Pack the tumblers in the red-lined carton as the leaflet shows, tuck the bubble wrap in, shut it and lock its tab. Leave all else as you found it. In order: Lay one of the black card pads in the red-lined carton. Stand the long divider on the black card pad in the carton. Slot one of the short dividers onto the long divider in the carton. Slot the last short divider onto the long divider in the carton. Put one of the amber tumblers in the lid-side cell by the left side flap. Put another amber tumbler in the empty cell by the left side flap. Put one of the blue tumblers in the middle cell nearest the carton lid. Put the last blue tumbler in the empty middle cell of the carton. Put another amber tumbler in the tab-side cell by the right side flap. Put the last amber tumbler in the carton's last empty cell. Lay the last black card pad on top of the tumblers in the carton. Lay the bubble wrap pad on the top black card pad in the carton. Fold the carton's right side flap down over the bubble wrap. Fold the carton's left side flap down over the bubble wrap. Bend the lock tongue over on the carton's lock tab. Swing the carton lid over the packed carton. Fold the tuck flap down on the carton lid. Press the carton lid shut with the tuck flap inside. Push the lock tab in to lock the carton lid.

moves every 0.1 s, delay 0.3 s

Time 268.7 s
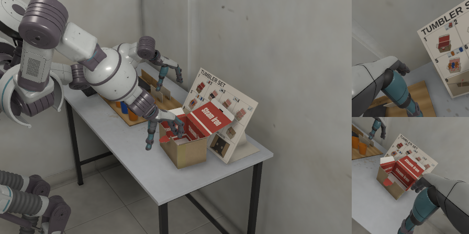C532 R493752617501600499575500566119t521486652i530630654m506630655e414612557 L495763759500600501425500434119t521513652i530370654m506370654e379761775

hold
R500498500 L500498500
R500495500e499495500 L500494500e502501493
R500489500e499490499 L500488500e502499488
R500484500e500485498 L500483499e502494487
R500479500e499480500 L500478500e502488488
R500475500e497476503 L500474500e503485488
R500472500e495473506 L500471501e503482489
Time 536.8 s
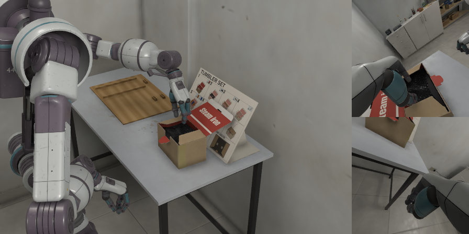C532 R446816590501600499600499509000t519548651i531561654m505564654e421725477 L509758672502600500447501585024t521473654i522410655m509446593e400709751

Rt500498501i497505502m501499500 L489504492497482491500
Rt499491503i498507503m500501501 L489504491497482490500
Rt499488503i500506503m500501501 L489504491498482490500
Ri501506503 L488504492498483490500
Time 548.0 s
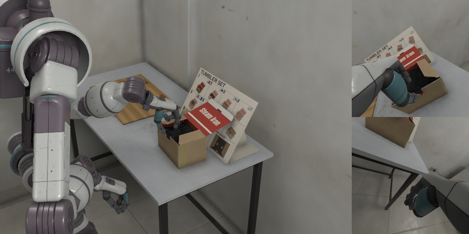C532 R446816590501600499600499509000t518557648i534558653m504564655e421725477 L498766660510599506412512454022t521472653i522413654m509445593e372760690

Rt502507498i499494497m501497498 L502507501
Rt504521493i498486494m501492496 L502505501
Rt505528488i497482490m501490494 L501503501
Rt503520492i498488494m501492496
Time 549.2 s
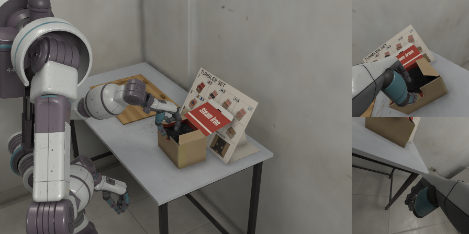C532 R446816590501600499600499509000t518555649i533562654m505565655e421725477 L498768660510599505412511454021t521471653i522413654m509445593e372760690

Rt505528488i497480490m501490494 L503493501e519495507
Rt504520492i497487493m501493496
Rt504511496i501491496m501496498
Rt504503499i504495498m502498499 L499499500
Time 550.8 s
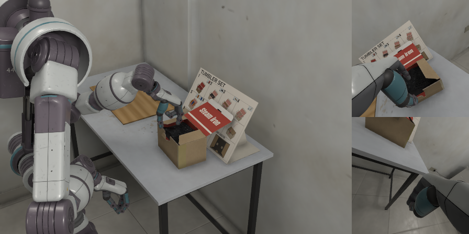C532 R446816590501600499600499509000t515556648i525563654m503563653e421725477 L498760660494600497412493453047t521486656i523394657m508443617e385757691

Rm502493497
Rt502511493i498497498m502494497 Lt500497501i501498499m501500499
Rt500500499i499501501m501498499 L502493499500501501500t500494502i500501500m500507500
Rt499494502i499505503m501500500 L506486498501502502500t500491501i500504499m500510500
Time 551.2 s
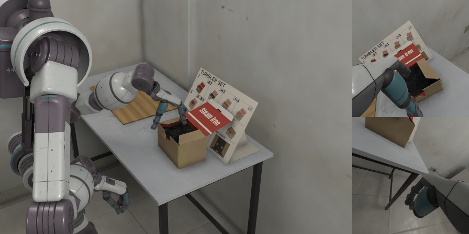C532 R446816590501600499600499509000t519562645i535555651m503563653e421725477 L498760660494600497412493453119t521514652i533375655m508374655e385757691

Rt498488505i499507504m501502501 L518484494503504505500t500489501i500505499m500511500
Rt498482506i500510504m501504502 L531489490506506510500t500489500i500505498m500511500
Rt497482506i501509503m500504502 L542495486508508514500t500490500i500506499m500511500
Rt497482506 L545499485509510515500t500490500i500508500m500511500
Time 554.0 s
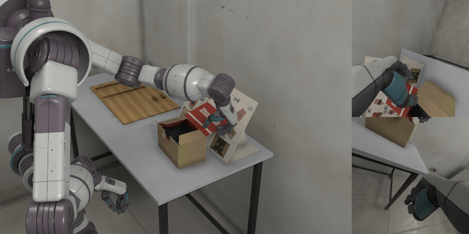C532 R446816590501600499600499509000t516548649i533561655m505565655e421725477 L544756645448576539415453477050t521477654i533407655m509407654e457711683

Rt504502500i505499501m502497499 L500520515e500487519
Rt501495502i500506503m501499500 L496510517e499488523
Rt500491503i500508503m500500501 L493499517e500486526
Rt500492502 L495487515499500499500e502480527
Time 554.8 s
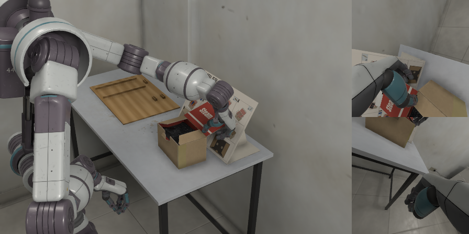C532 R446816590501600499600499509000t517551649i533563655m504565656e421725477 L544767655448576539414454477050t521477654i533407655m509407655e459700697

Rt505525490i497483491m501491495 L493469504490491485500
Rt503514494i496494497m501494497 L488472505490490485500
Rt502504498i499500500m501496498 L484476506490490486500
Rt503497500i503502501m501497499 L480479509490489486500
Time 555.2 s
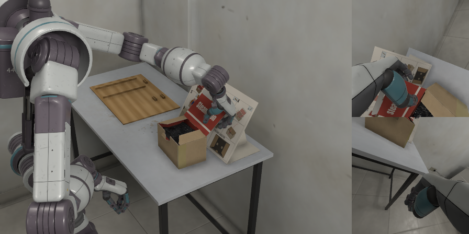C532 R446816590501600499600499509000t519557648i535556653m505563654e421725477 L545755657457585530410464475050t521477654i533407655m509407655e458692709

Rt501490502i501507503m501500500 L475483513490489487500e465513535
Rt500489503i501508504m501501501 L470487520491490487500
Ri502508503m500501501 L465492527493491489500
L461497530494492491500
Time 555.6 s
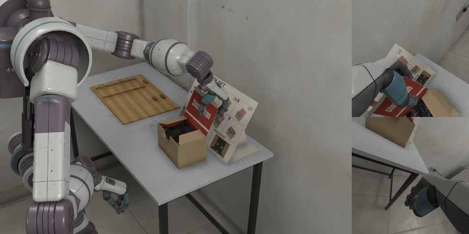C532 R446816590501600499600499509000t518559647i532556652m504564654e421725477 L540745658473596512408479466050t521477654i533407655m509407655e447697723

L457501526496494492500e450511533
Rt502508498i500497499m501496498 L454505519499496492500
Rt504520493i499490495m501492496 L453510510502498493500
Rt505528487i497484491m501490494 L455514504502499495500
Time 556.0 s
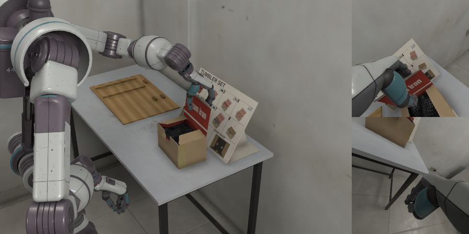C532 R446816590501600499600499509000t517550650i533561655m504565655e421725477 L527741667489599499411490456050t521477654i533407655m509407655e429702738

Rt503520491i498489494m501493496 L459516500502500498500e468509511
Rt503510495i501494497m501496497 L463519498e473508508
Rt504503499i504498500m502497499 L468521495501500500500e478509504
Rt501494501i499507503m501500500 L474522493
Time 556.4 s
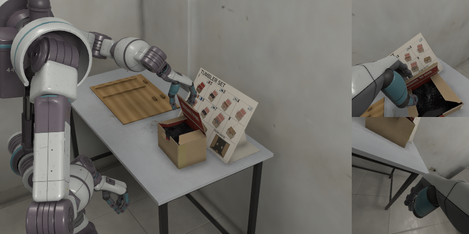C532 R446816590501600499600499509000t517556648i531559653m504563654e421725477 L509744673500600499412500453050t521477654i533407655m509407655e411707747

Rt500490503i499508503m500501501 L481520492500500501500
L489518494500500501500
Rt500494502 L498517498501500499500e490514494
Rt502507498i499494498m501497499 L505514503503500494500
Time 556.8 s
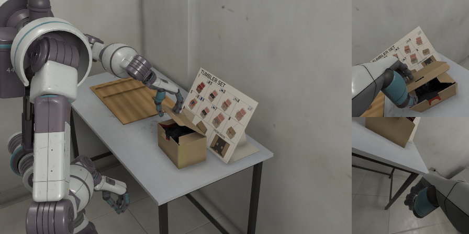C532 R446816590501600499600499509000t518557647i534559653m505565654e421725477 L496752671501600500412501453050t521477654i533407655m509407655e401711749

Rt504521493i498486494m501492496 L505513503505500489500
Rt505528488i497480490m502490494 L504512503507500487500
Rt503520492i497487493m501493496 L503512501506500489500
Rt503511496i501491496m501496498 L503509502504500493500m500499500
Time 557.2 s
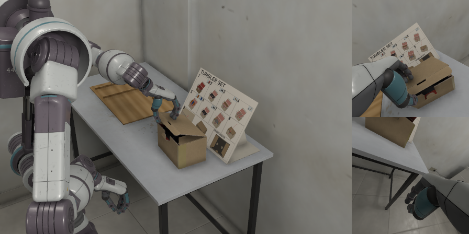C532 R446816590501600499600499509000t518550649i533563655m504564655e421725477 L494759670504600502412504453050t521478654i533407655m509407654e397716747

Rt504503499i504495499m500497499 L502505501
Rt501495501i498503502m501500500
Rt500491503i498506503m500501501
Rt500492502
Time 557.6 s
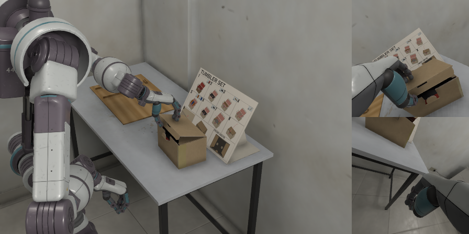C532 R446816590501600499600499509000t518558648i534559653m504564654e421725477 L496763671518598509413520454050t521478654i533407655m509407654e393719746

hold
Rt501501500i500499499m500499499
Rt503515496i499491496m501495497
Rt505526490i499484492m501491495
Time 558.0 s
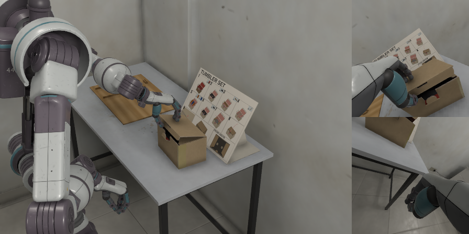C532 R446816590501600499600499509000t519552650i533564655m505565655e421725477 L497763671519598510413521455050t521477654i533407655m509406654e393719746

Rt504523490i499488493
Rt503514494i498497498m501496498
Rt502504498i498504501m501498499 L500500500500500499500
Rt501495502i498508503m501500501 L500502500501500498500
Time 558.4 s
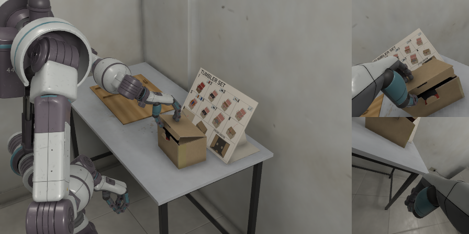C532 R446816590501600499600499509000t518553650i534556653m505562654e421725477 L497763671519598510413521454050t521477654i533407655m509406654e393719746

Rt500490503i499508503m500501501 L500504501502500497500
L500506501502500496500
Ri501505502 L500506501
Rt500499500i500499500 L500505500
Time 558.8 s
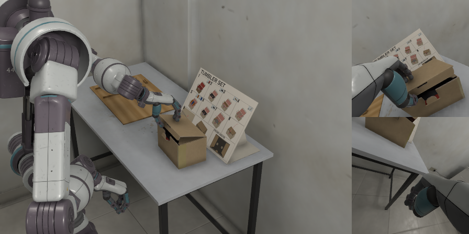C532 R446816590501600499600499509000t518558648i533558653m504564654e421725477 L497763672519598510414522455050t521477654i533407655m509406654e393719746

Rt502514495i499490496m501495497 L500504500500500501500m500501500
Rt504526489i498482491m501491495 L499503499499500502500e504498501
Rt504525489i497483491m501491495 L498502499498500503500e504498501
Rt502514494i496494497m501494497 L494502496500500499500e498502499
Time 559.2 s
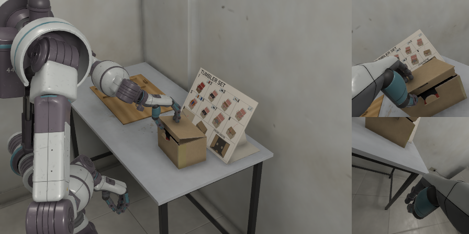C532 R446816590501600499600499509000t519549650i533565656m505564655e421725477 L497766672523597512415526455050t521477654i533407655m509406654e391720746

Rt501503499i497501501m501497499 L488503492503499494500e492508495
Rt500496501i498505502m501499499 L486504487506499488500
Rt499489504i499507503m501501501 L488505484508500485500
Rt499489503 L493506480509500485500
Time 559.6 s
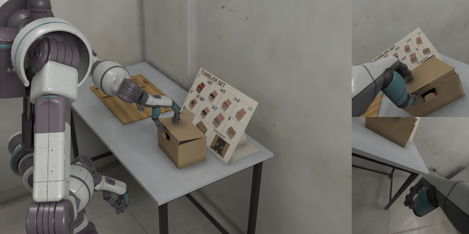C532 R446816590501600499600499509000t520561647i535555651m504563654e421725477 L496767671521597511414524455050t521477654i533407655m509407655e392720746

Rt499489503i501505502m500501501 L498506477508500485500e503519480
Ri501505502 L502504477507500488500e508516480
Ri502505502 L504503480505500491500e509513483
Rt499495501i500501500 L504502487503500495500
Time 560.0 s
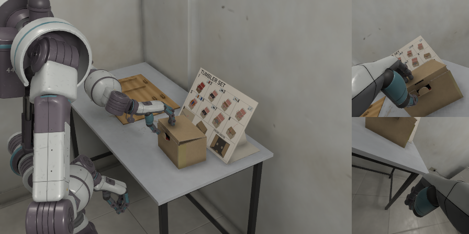C532 R446816590501600499600499509000t518558647i533560654m505564655e421725477 L492768666538590520420543458050t521477654i533407655m509407655e388727741

Rt501507497i498493497m500497498
Rt503521493i497486494m501493496
Rt505528488i497481490m501490494
Rt504520492i498488494m501493496
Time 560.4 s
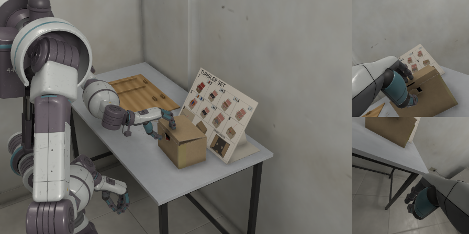C532 R446816590501600499600499509000t518549650i534565656m505565655e421725477 L493769658550583526427556461050t521477654i533407655m509407655e391732734

Rt504510496i501492497m501495498
Rt504503499i504497499m502497499
Rt501495501i499505502m501500500
Rt500491503i499507503m501501501
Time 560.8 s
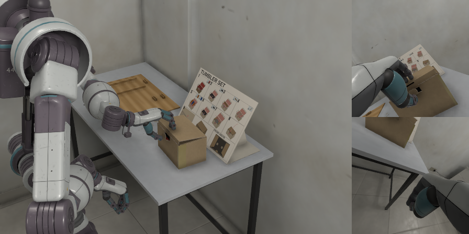C532 R446816590501600499600499509000t515557648i528560653m503564654e421725477 L493769658550582527427557461050t521477654i533407655m509407655e391732734

Ri500505502
Rt500494502
Rt502508497i499493497m500496498 L501500501
Rt504522492i498485493m501492495 L503501502498500503500
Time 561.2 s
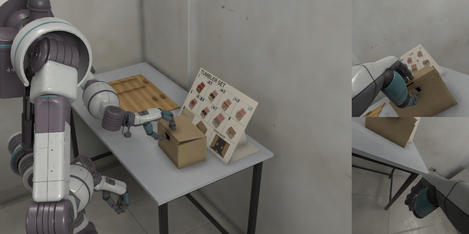C532 R446816590501600499600499509000t518554648i533562655m504565655e421725477 L493769658550582526427557461050t521477654i533407655m509407655e391732734

Rt505528488i497481491m501490494 L506501504497500505500
Rt504520492i498488494m501493496 L507501504497501505500
Rt503510496i500493497m501495498 L506500503498501504500
Rt503503499i502497499m501497499
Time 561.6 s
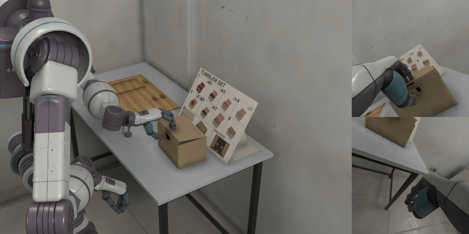C532 R446816590501600499600499509000t518554649i533560654m505563654e421725477 L494770658549583526426555461050t521477654i533407655m509407654e391732734

Rt501495501i498505502m501500500
Rt500491502i499506502m500501500
Rt501492502i500505502
Ri501504502
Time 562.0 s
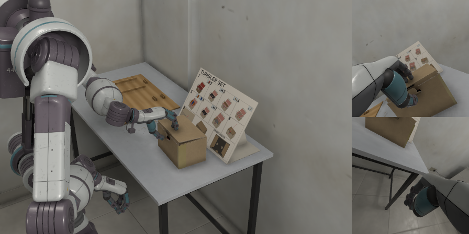C532 R446816590501600499600499509000t518558648i534558653m504564655e421725477 L496770660544587523423550460050t521477654i533407655m509407654e392731735

Rt501500501i500499500m500499500
Rt503514495i498489495m501494497
Rt504526489i497481491m502490495
Rt504525489i497483491
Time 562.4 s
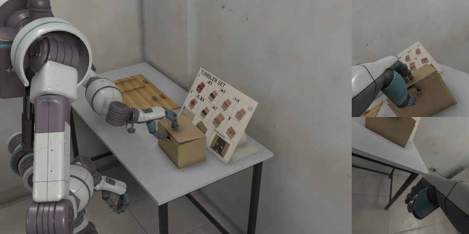C532 R446816590501600499600499509000t518549650i533565656m504565655e421725477 L496770659544587523423550460050t521477654i533407655m509407654e392731735

Rt503515494i496493496m501495497
Rt501504499i498499500m500497499
Rt503497501i503501501m500498500 L501500501499500502500
Rt501489503i501506503m500501501 L503500502498500503500
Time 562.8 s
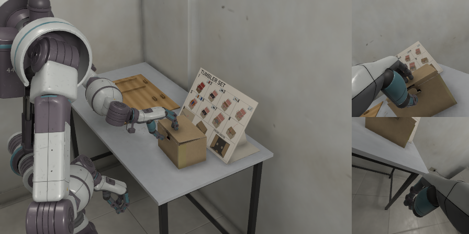C532 R446816590501600499600499509000t519559647i533556652m505563654e421725477 L496770659544587523423550460050t521477654i533407655m509407654e392731735

Rt500489503i501507503 L505499503498500504500
L505499503498500504500e506495503
Rt500493502 L505499502498500504500e507495503
Rt501507498i499494498m500497499 L504499502498500504500
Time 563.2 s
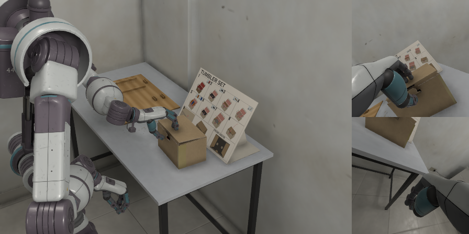C532 R446816590501600499600499509000t518558648i532559653m504564655e421725477 L496770660543588522422548459050t521477654i533407655m509407654e392730736

Rt503520492i498485493m501493496
Rt505528488i497480490m502490495 L501499501
Rt504519492i497488494m501493496 L501500501499500502500
Rt504510496i501493497m501495498 L501500501498500503500m500499500
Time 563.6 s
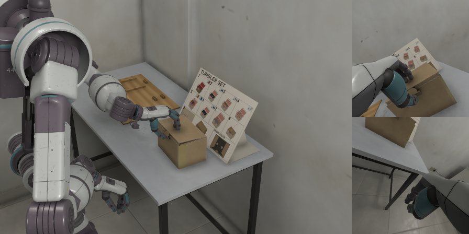C532 R446816590501600499600499509000t518550650i533564655m504565655e421725477 L498770661537591520420542458050t521477654i533407655m509407654e394729737

Rt505503499i505497499m501497499 L502501501498500504500
Rt501495501i500504502m501500500 L501502500498500504500t500499499
Rt500491502i499506502m500501500 L502501501498500504500
Ri500505502 L501501501498500504500
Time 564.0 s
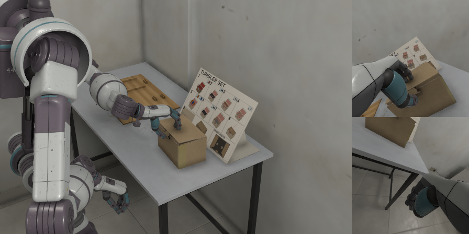C532 R446816590501600499600499509000t517557648i531559653m504564654e421725477 L498770661535592519419540458050t522478654i533407655m509407654e395728737

hold
Rt502507499i499495498m500497499 L500500500499500501500
Rt504521493i498485493m501493496
Rt505528489i497480490m501490495
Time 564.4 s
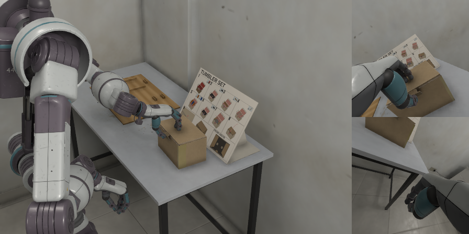C532 R446816590501600499600499509000t518552649i533563655m505565655e421725477 L498770661530594516417534457051t522478653i533407655m509406654e396728737

Rt504520491i497487493m501493496 Lt500500501
Rt504511495i500492496m501495498
Rt504503499i504496499m502498499
Rt501495501i499503501m501500500
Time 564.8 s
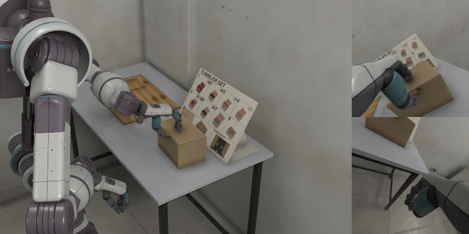C532 R446816590501600499600499509000t518556648i531560653m504563654e421725477 L498770661529595515416533456050t522477653i533407655m509406654e396728737

Rt500491502i499505502m500502501
Ri500504502
hold
Rt502507499i499494498m501497499 L501501500499500501500
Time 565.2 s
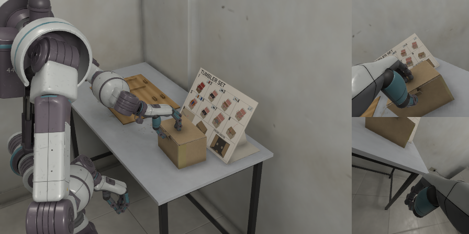C532 R446816590501600499600499509000t518556648i533561654m505564654e421725477 L498770661529595515416533456050t522477654i533407655m509406654e395728737

Rt504521493i498485493m501492496 L503501500498500503500
Rt505528488i497481490m501489494 L504501501498500505500m500501500
Rt504520491i497487493m501493496 L505501501498500504500
Rt504511495i501491496m501496498 L505502502
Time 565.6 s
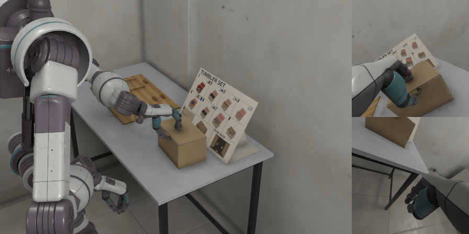C532 R446816590501600499600499509000t519550650i533563655m505565655e421725477 L498770661529595515416532456050t522477654i533407655m509406654e396728737

Rt505503498i505495498m502498499 L505502502e503496502
Rt501495501i499502501m501500500 L505503503m501497502
Rt500492502i499505502m500502501 L505503503m501496502
Rt500493502 L503503503m501496502
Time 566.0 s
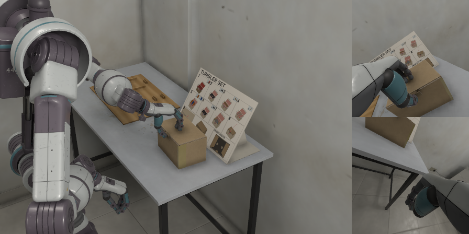C532 R446816590501600499600499509000t518557648i533560653m504563654e421725477 L500770661524596513415528455049t522477654i533407655m508409653e397727737

L503503502t500499499m501494502
Rt502507498i499494498m500497498 L502503502500500499500
Rt504520493i498486494m501492496 L501502501501500498500m500494502
Rt505528489i497481491m502490495 L499502500502500497500m500495502
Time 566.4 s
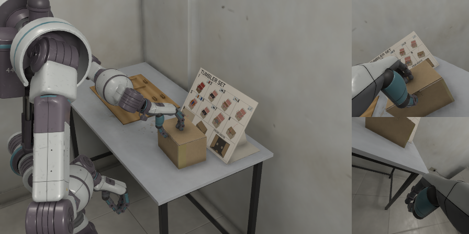C532 R446816589501600499600499509000t519550650i533564655m505565655e421725477 L501770662524596513415528455049t521478654i533407655m509410653e398726737

Rt504520492i498486493m501493497 L499501500502500497500t500498500
Rt503511496i501490496m501496498 L498500500502500497500m500499501
Rt503504498i503494498m500498499 L498500500m500501500
Rt501495501i497503501m500501500 L497500499m500503499
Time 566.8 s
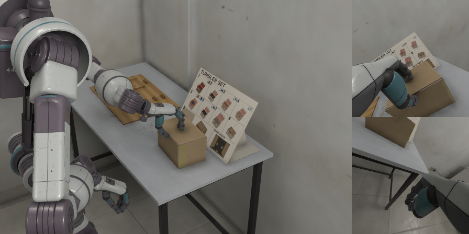C532 R446816590501600499600499509000t518555649i530562654m505562653e421725477 L501770662527595514416530456052t521478653i533407655m509404655e397727737

Rt500491502i499505502m500502501 L497500499
L496500498m500502499
L495500497500500499500
Rt502507498i499494498m500497499 L495500497501500498500t500501500
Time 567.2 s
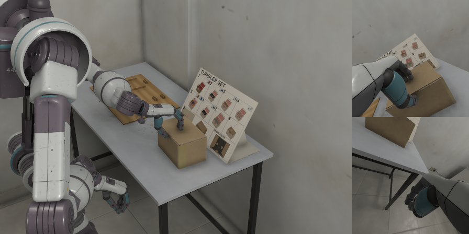C532 R446816590501600499600499509000t518555649i532561654m504564654e421725478 L500770662529594516417533456051t522477653i533407655m509404656e397727737

Rt503521493i498486494m501492496 L497500498
Rt505529488i498481490m501490494
Rt504520492i498486493m501493496
Rt504511495i502490496m501496498
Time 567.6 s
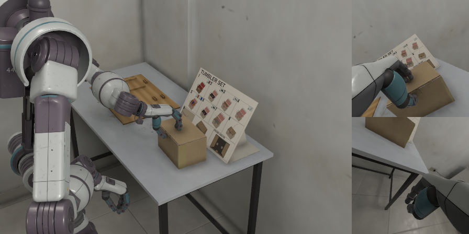C532 R446816590501600499600499509000t519550650i532564655m505564655e421725478 L499770661531594516417535456050t522477653i533407655m509406655e395728737

Rt504504498i505494498m501498499 L499500500t500501500i500499500m500499500
Rt501495501i498502501m501501500 L494498497501500498500t500505500i500495500m500496500
Rt500492502i499505502m500502501 L488494494502501496500t500508500i500492500m500492500e496501501
L483483491501501498500t500509500i500492500m500492500e498499502
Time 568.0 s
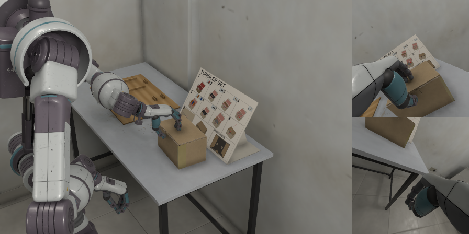C532 R446816590501600499600499509000t519557648i534561653m504563654e421725477 L498770661531594517417535456051t521478653i533407655m509406655e395728736

L481471491499500501500e503497502
Rt502507498i499494497m501497498 L479461489497500505500t500503500e507496500
Rt503521492i498485493m501493496 L478458488497500507500i500499500e511497499
Rt505528488i497481491m501490495 L480457489497500508500e515497497
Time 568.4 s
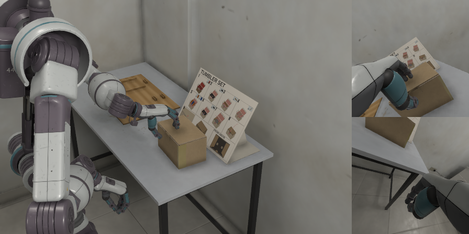C532 R446816590501600499600499509000t519550650i532565655m505564655e421725477 L494767659534592518418539458065t521485653i534399655m509399655e394729737

Rt503520492i498487494m501493497 L481461490497500507500e516498495
Rt503511495i501491496m501496498 L485469492497500506500e515498495
Rt503504498i503495498m501498499 L490478495498500504500
Rt501496501i498502501m500501500 L495489497
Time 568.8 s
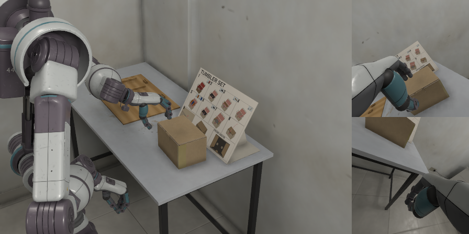C532 R446816590501600499600499509000t518555649i530562653m504562653e421725477 L486751654527595514415531456070t521488653i534397655m509397655e397727737

Rt500492502i499505502m500502501
hold
hold
Rt501507498i499494498m501497499
